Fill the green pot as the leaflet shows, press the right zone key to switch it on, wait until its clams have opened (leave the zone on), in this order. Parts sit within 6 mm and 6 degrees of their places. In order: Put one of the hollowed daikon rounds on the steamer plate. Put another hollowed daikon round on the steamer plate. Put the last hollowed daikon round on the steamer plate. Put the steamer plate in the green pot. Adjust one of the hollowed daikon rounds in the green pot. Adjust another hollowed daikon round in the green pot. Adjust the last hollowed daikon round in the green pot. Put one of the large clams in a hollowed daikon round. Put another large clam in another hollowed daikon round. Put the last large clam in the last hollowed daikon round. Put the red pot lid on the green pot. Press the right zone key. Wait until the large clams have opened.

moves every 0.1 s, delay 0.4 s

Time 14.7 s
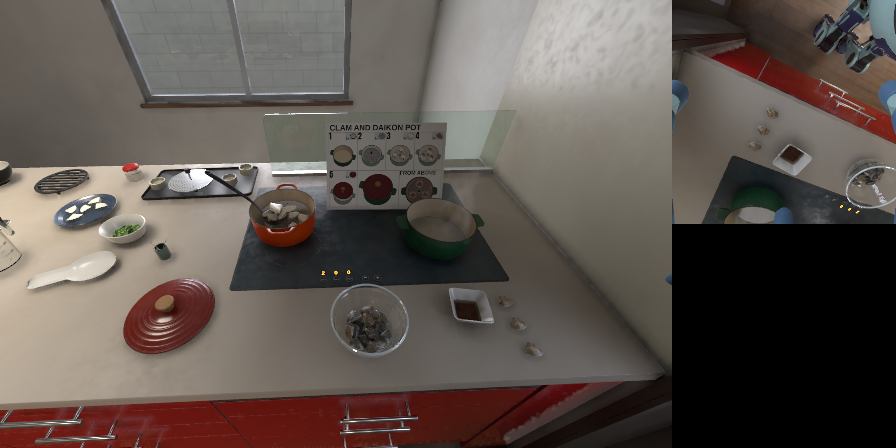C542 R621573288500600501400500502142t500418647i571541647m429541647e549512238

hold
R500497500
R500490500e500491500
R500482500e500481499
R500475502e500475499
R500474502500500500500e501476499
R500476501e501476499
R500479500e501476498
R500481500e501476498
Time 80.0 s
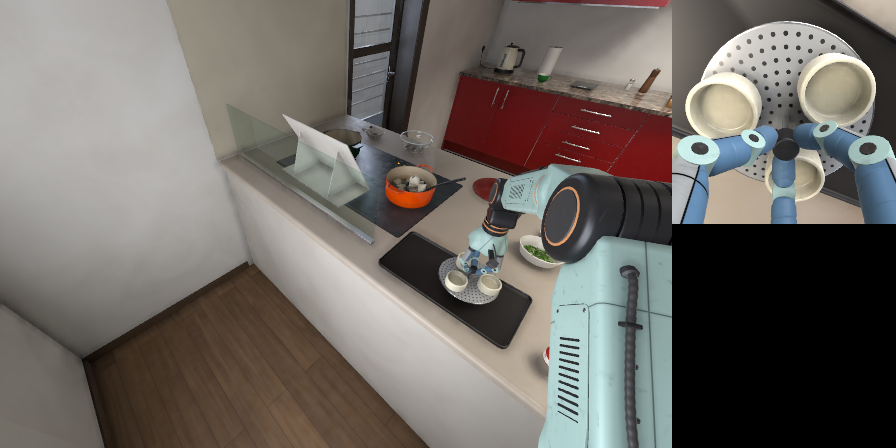C542 R599655379500600500433500574013t500486646i514508646m488507645e575551306

R485472456i476485483
R485472456
R484471456499499500500
R484471456
R485472456
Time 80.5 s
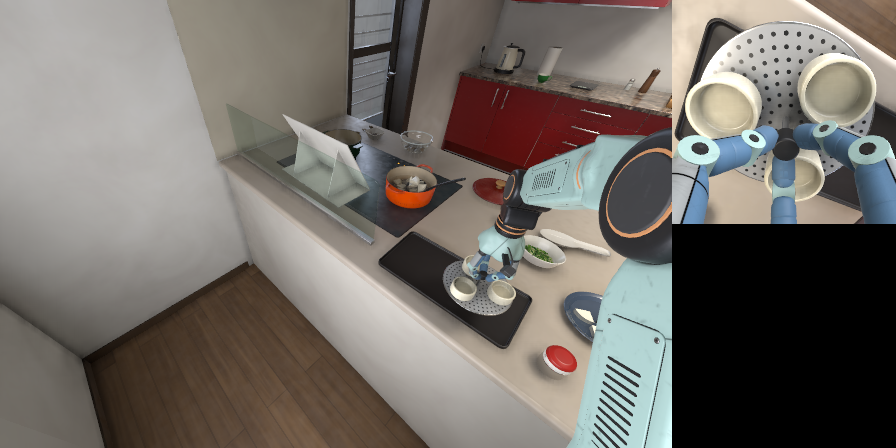C542 R592638359500600500432500573013t500486646i514508646m488507645e569530288

R485473456
R486473458
R487476463
R490482472499499501500
R494488482
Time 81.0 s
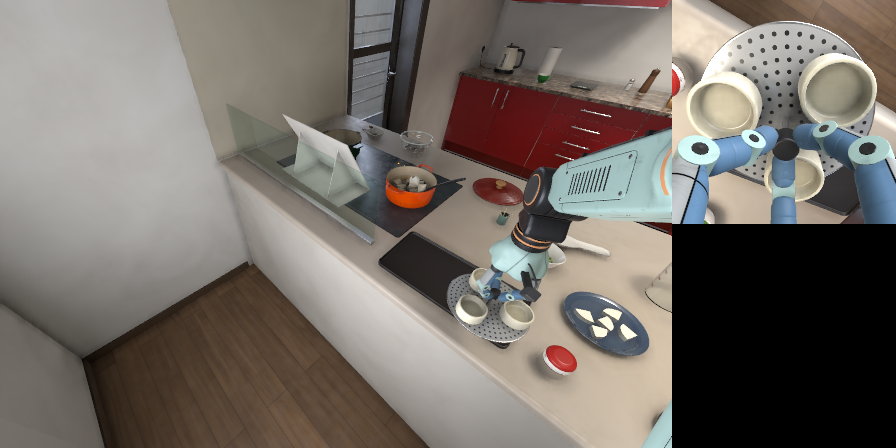C542 R584623335501600500431500573013t500486646i514508646m488507645e561516264

R498493492
R499497498i477484483m522488485
hold
hold
hold
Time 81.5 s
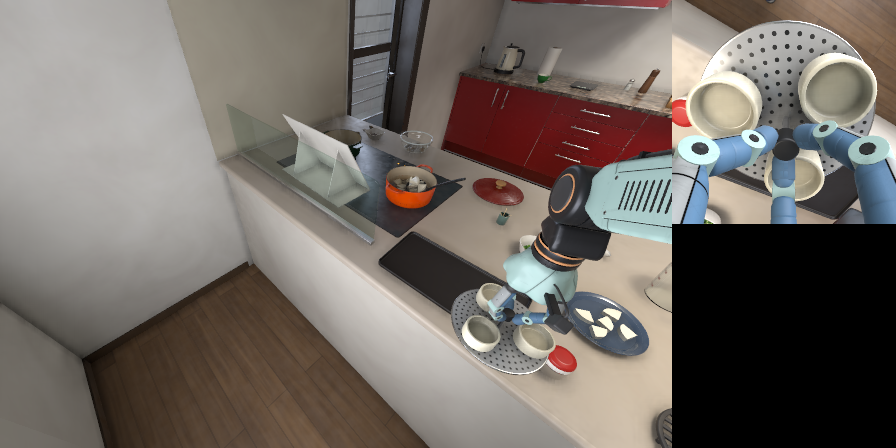C542 R578613318500600500431500572013t500486646i514508646m488507645e554511243

B499499498
B499499493
B499498488
B499497483
B499496479
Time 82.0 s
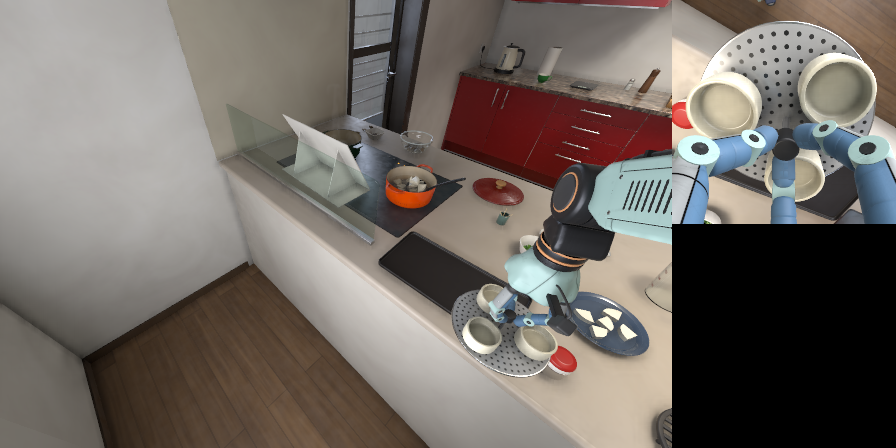C542 R578612316500600500431500572013t500486646i514508646m488507645e554511243

B498495474
B498494469
B498493464
B497492461
B497491456
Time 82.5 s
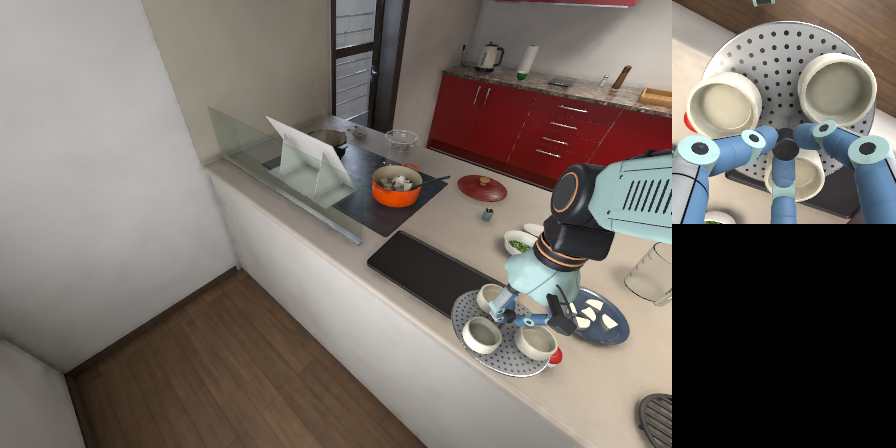C542 R578612316500600500431500572013t500486646i514508646m488507645e554511243

B497491451
B496490448
B496489443
B496489440
B495488437
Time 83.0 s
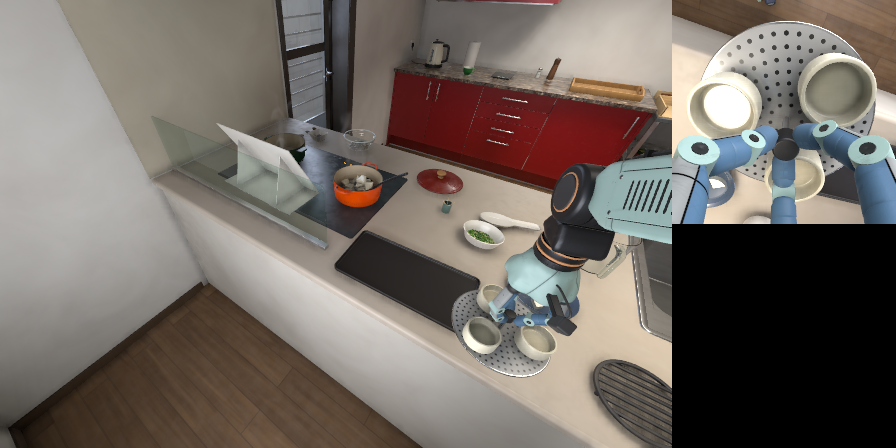C542 R578612317500600500431500572013t500486646i514508646m488507645e553511243

B495487434
B495487431
Ri477483483m522489485 B495487428
B494486425
B494485422
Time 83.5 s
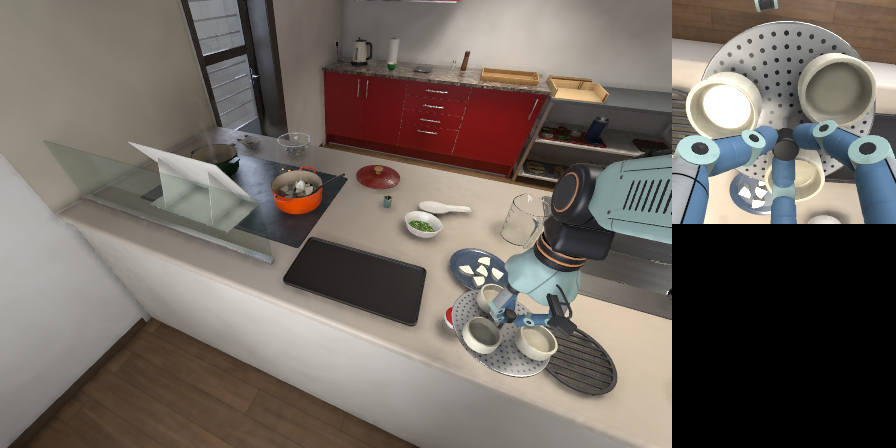C542 R578612316500600500431500572013t500486646i514508646m488507645e554511242

B494485420
B494484418
B494484418
B493484416
B493485416
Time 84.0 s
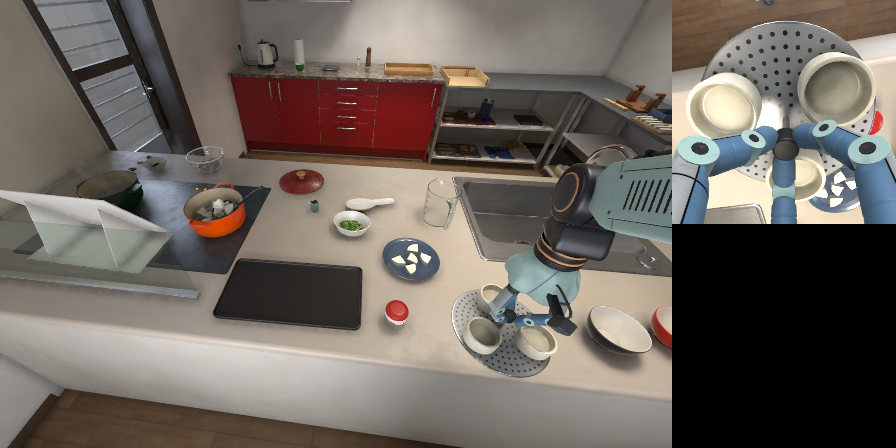C542 R578612316500600500431500572013t500486646i514508646m488507645e553511243

B493484414
B494484414
R500499500500500499500 B494484414
B493484414
B493483413
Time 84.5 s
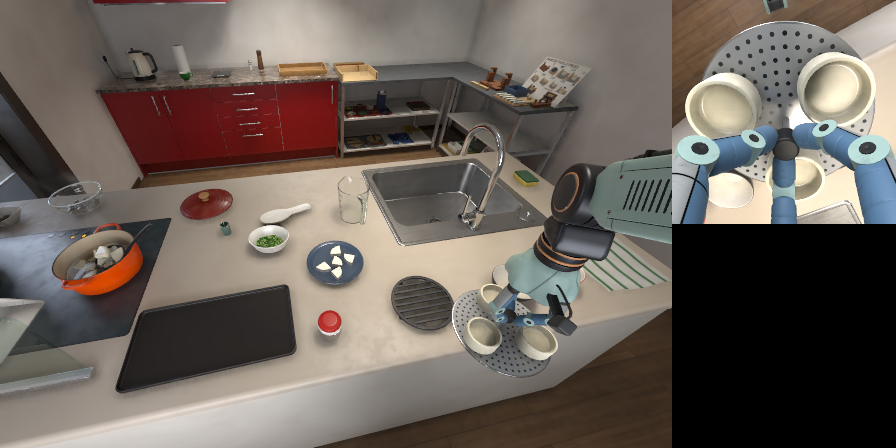C542 R578612317500600500431500572013t500486646i514508646m488507645e553511243

B493484414
B494484416
B494484416
B494485418
B494485421
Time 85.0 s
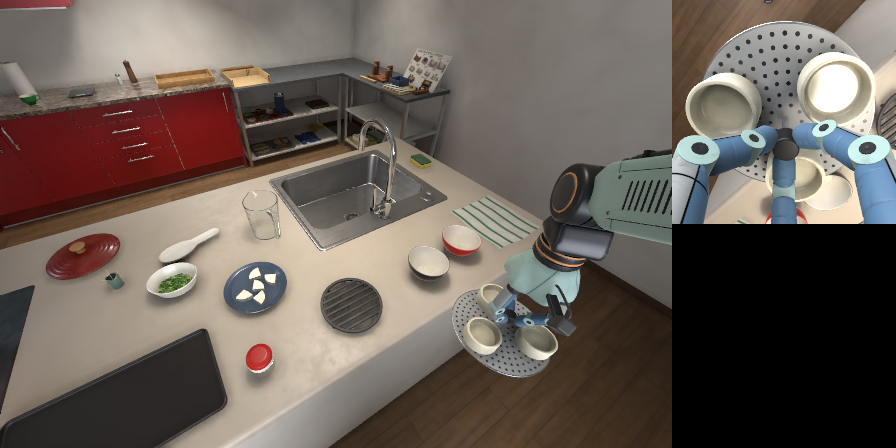C542 R578612317500600500431500572013t500486646i514508646m488507645e553511243

B494485422
B494486424
B494486427
B495487429
B495487431
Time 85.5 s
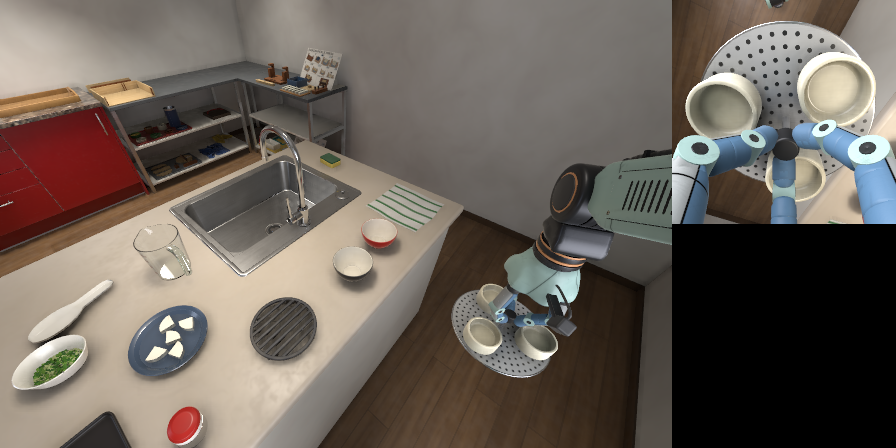C542 R578612316500600500431500572013t500486646i514508646m488507645e554511242

B495488436
B496488438
B496489442
B496489445
B496490450
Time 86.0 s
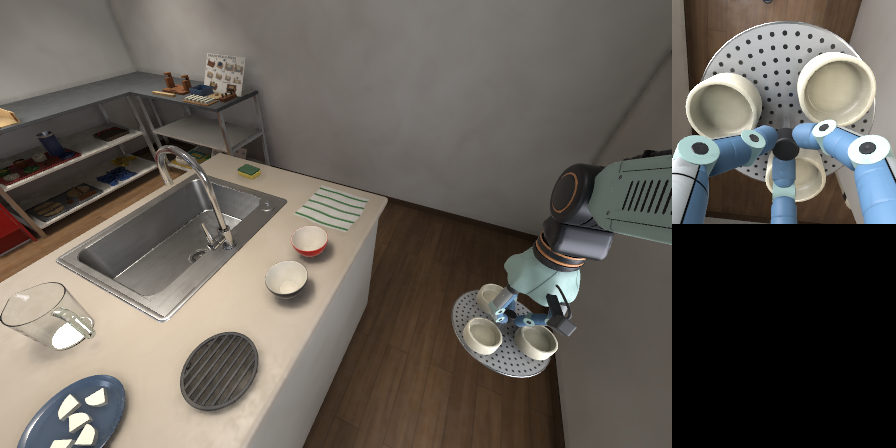C542 R578612316500600500431500572013t500486646i514508646m488507645e553511243

B497491454
B497492458
B497493462
Rt501520488m521488486 B498494467
B498495471
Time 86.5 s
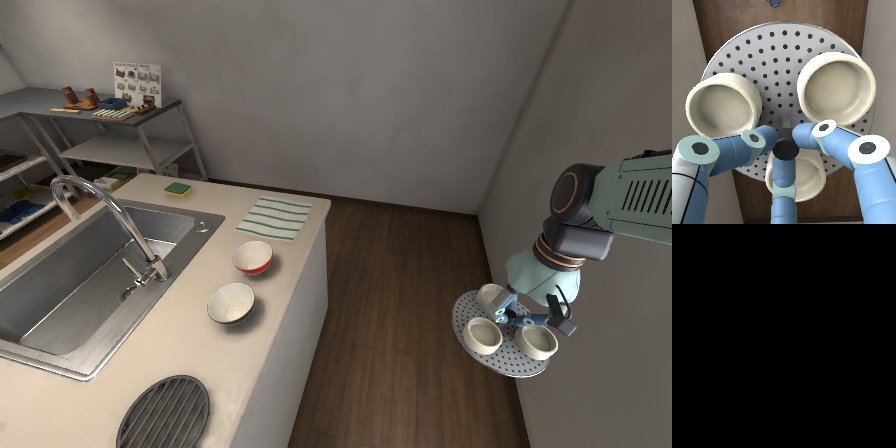C542 R578612316500600500431500572013t500486646i514508646m488507645e553511243

B499496476
B499496481
B499497486
B499498491
B500499496
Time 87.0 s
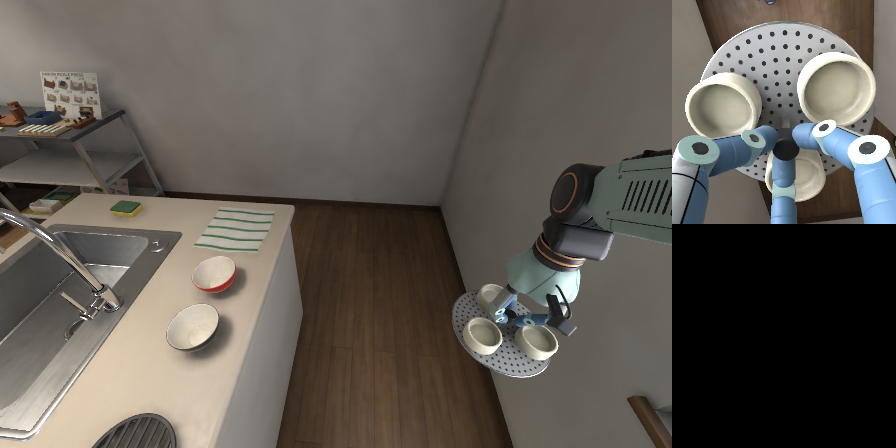C542 R578612316500600500431500572013t500486645i514508646m488507645e554511242

B501500499
B505500500
B509500500
B514500500
B518499500
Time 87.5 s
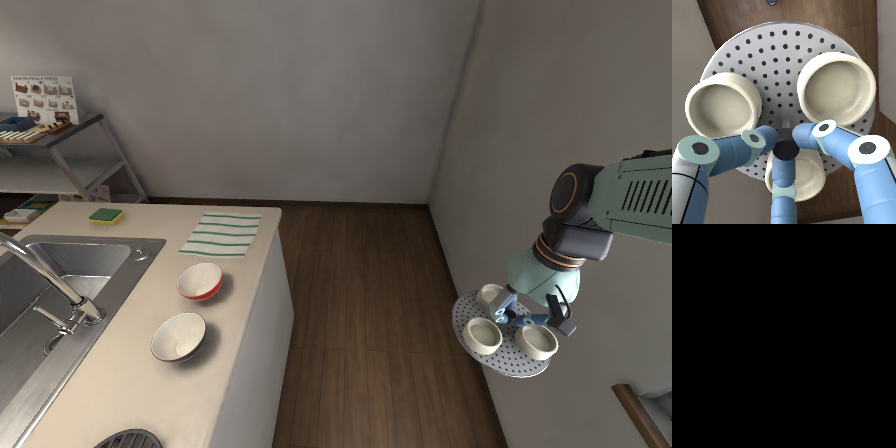C542 R578612317500600500431500572013t500486645i514508646m488507645e554511243

R500500501 B522499500
B526499500
B531499500
B535499500
B539499499
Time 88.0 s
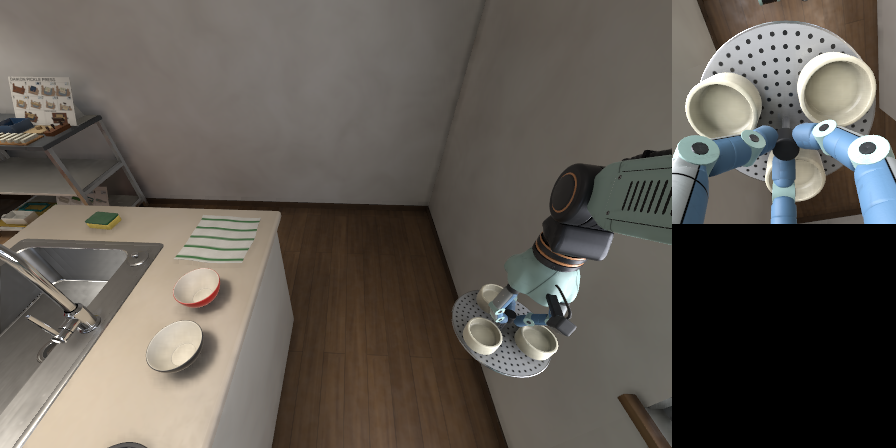C542 R578612317500600500431500572013t500486645i514508646m488507645e554511241

B542499499
B545499500
B549499500
B553499500
B556498500
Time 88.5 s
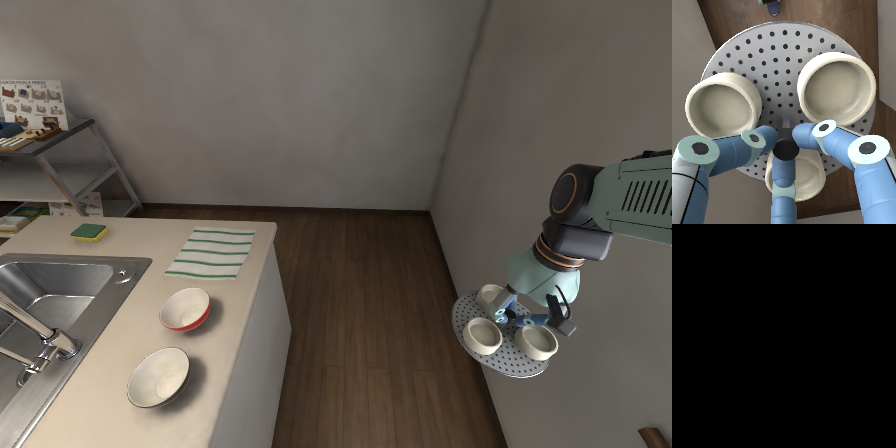C542 R578612317500600500431500572013t500486645i514508646m488507645e554511243

B559498500
B561498499
B564499499
Rt501520488m520489487 B566499500
B567498500
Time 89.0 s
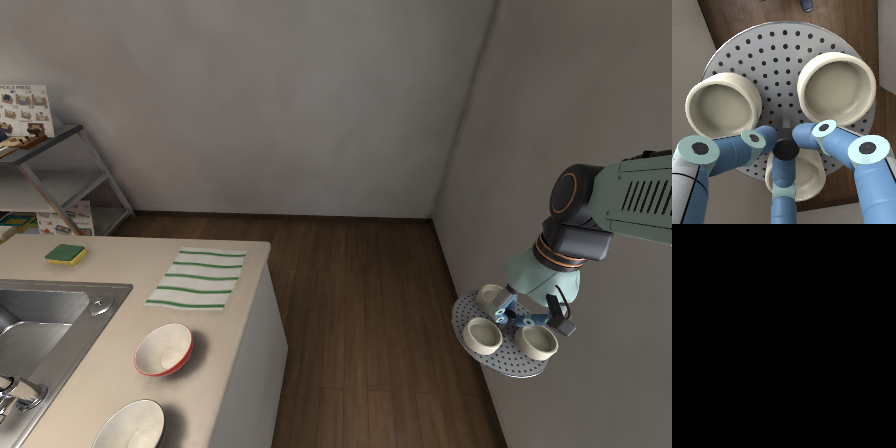C542 R578612317500600500431500572013t500486645i514508646m488507645e554511239

B569498500
B571498500
B573498500
B574498499
B576498499
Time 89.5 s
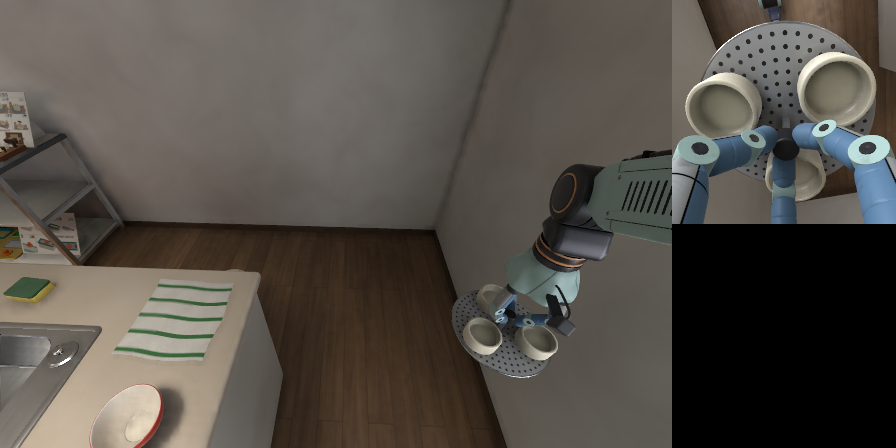C542 R578612316500600500431501572013t500486645i514508646m488507645e554511239

B575498500
B576498500
B576498500
B575498499
B574498499
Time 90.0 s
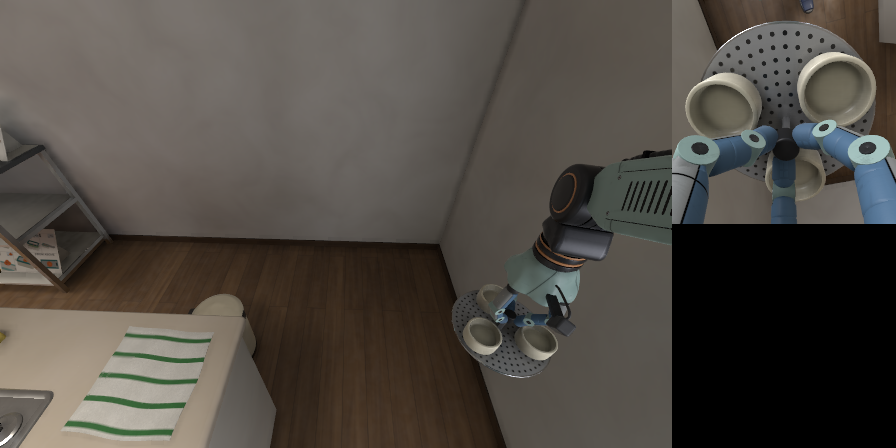C542 R578612316500600500431501572013t500486645i514508646m488507645e554511238

B574498500
B573498500
B572498500
B570498500
B569498500
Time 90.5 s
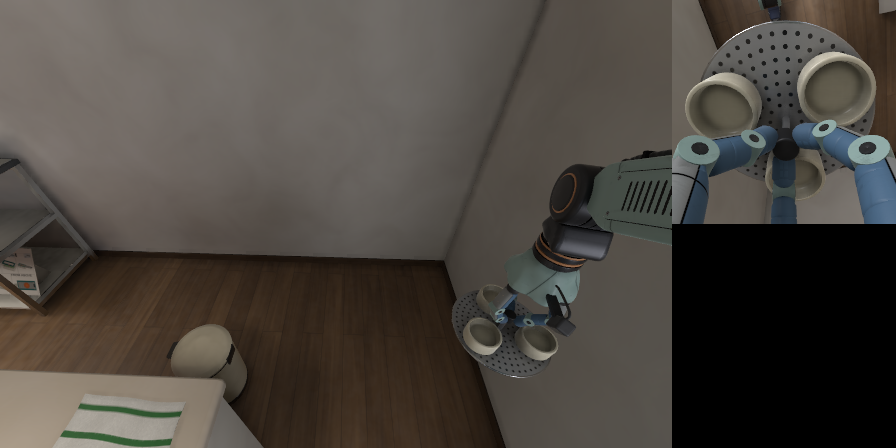C542 R578612316500600500431501572013t500486645i514508646m488507645e554511239

B567498499
Rt501520488i476483482 B565498499
B563498500
B560499500
B557499500
